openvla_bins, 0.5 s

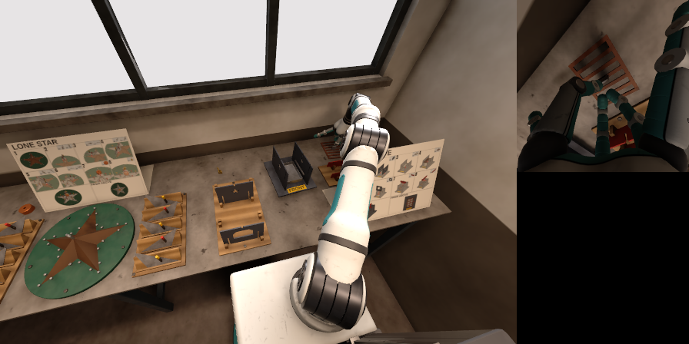R 421 -164 1036, -2 51 86, 14 86 -50, 11, tips 0 -14 146, 113 -37 129, 8 11 147, -8 11 147, -113 -37 129. Base. Camera 750, 0 -65 -76

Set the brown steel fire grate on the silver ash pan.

128 133 134 128 127 129 28 128 128 128 128 128 128 128 128 128 128 128 128 128 128 128 128 128 128
